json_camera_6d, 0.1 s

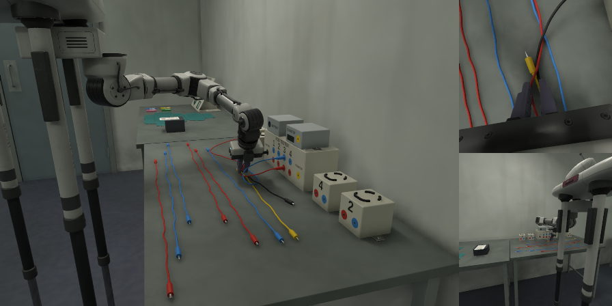R 49 59 1154, -9 74 66, 97 -8 23, 14. Base. Camera 1239, -1 -96 -29
{"arm": {"position": [0.049, 0.059, 1.154], "rotation": [-0.218, -0.664, 0.715, 0.971, -0.077, 0.225], "gripper": 0.014}, "base": [0.000, 0.000, 0.000]}

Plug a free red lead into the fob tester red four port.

{"arm": {"position": [0.048, 0.031, 1.146], "rotation": [-0.218, -0.664, 0.715, 0.971, -0.077, 0.225], "gripper": 0.019}, "base": [0.000, 0.000, 0.000]}
